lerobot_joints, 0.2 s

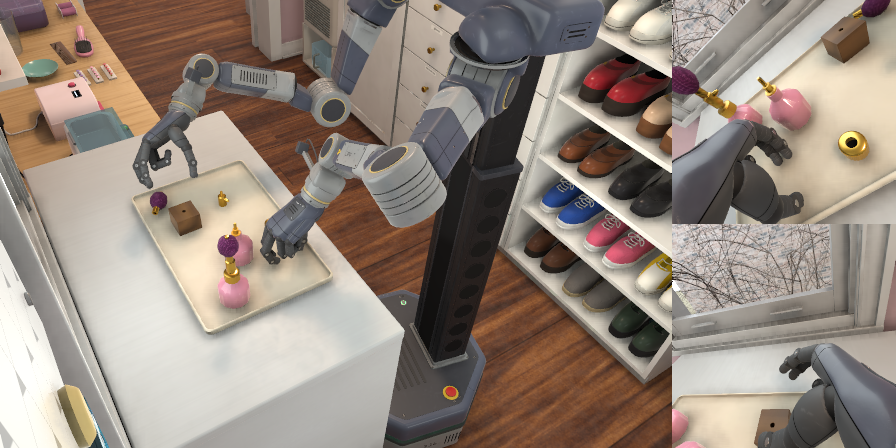R joints -11 32 15 77 38 -70 10, 606 -23 116, -3 77 -63, 100 5 0, 74, tips 15 2 124, 24 91 126, 6 91 125, -10 40 66, -21 39 60. L joints 38 86 -129 117 27 -71 117, 416 158 22, -1 0 -100, -98 -22 1, 41, tips 15 -19 125, 24 -75 126, 6 -75 125, -10 -40 66, -21 -39 60. Torso joints 768. Base. Camera 623 983 936, -25 -67 -70, -95 32 3
{"right_j1.pos": -11.5, "right_j2.pos": 32.1, "right_j3.pos": 15.0, "right_j4.pos": 77.1, "right_j5.pos": 38.5, "right_j6.pos": -69.7, "right_j7.pos": 10.4, "right_grip.pos": 77, "right_thumb_x.pos": 15.3, "right_thumb_y.pos": 2.2, "right_thumb_z.pos": 124.3, "right_index_x.pos": 23.9, "right_index_y.pos": 90.9, "right_index_z.pos": 125.6, "right_middle_x.pos": 6.0, "right_middle_y.pos": 91.0, "right_middle_z.pos": 125.2, "right_ring_x.pos": -10.1, "right_ring_y.pos": 40.1, "right_ring_z.pos": 66.5, "right_little_x.pos": -21.5, "right_little_y.pos": 39.1, "right_little_z.pos": 60.1, "left_j1.pos": 38.3, "left_j2.pos": 86.0, "left_j3.pos": -128.7, "left_j4.pos": 117.3, "left_j5.pos": 27.2, "left_j6.pos": -70.7, "left_j7.pos": 117.4, "left_grip.pos": 43, "left_thumb_x.pos": 15.2, "left_thumb_y.pos": -18.8, "left_thumb_z.pos": 124.6, "left_index_x.pos": 23.9, "left_index_y.pos": -74.9, "left_index_z.pos": 125.6, "left_middle_x.pos": 6.2, "left_middle_y.pos": -74.5, "left_middle_z.pos": 125.3, "left_ring_x.pos": -9.8, "left_ring_y.pos": -40.0, "left_ring_z.pos": 66.3, "left_little_x.pos": -21.5, "left_little_y.pos": -38.8, "left_little_z.pos": 59.7, "t1.pos": 768.3, "forward.pos": 0.0, "left.pos": 0.0, "turn_left.pos": 0.0}

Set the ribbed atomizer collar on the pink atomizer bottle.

{"right_j1.pos": -11.5, "right_j2.pos": 32.1, "right_j3.pos": 15.0, "right_j4.pos": 77.1, "right_j5.pos": 38.5, "right_j6.pos": -69.7, "right_j7.pos": 10.4, "right_grip.pos": 77, "right_thumb_x.pos": 15.4, "right_thumb_y.pos": 2.1, "right_thumb_z.pos": 124.3, "right_index_x.pos": 23.7, "right_index_y.pos": 90.3, "right_index_z.pos": 125.6, "right_middle_x.pos": 6.0, "right_middle_y.pos": 90.6, "right_middle_z.pos": 125.2, "right_ring_x.pos": -10.2, "right_ring_y.pos": 40.9, "right_ring_z.pos": 66.0, "right_little_x.pos": -21.2, "right_little_y.pos": 39.1, "right_little_z.pos": 60.2, "left_j1.pos": 38.5, "left_j2.pos": 87.1, "left_j3.pos": -127.3, "left_j4.pos": 118.2, "left_j5.pos": 28.8, "left_j6.pos": -71.3, "left_j7.pos": 116.8, "left_grip.pos": 43, "left_thumb_x.pos": 15.3, "left_thumb_y.pos": -18.6, "left_thumb_z.pos": 124.6, "left_index_x.pos": 23.9, "left_index_y.pos": -74.9, "left_index_z.pos": 125.5, "left_middle_x.pos": 6.1, "left_middle_y.pos": -74.6, "left_middle_z.pos": 125.3, "left_ring_x.pos": -9.9, "left_ring_y.pos": -40.1, "left_ring_z.pos": 66.0, "left_little_x.pos": -21.2, "left_little_y.pos": -38.8, "left_little_z.pos": 59.8, "t1.pos": 768.3, "forward.pos": 0.0, "left.pos": 0.0, "turn_left.pos": 0.0}
